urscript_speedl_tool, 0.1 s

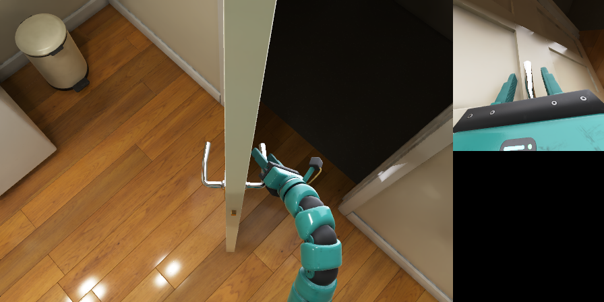R 97 986 348, -43 46 78, 72 69 -2, 50. Camera 2007, 0 94 35, 100 0 0

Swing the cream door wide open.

speedl(in_tool([0.003, -0.003, 0.023, 0.00, 0.00, 0.00]), a=5)
rq_move(138)
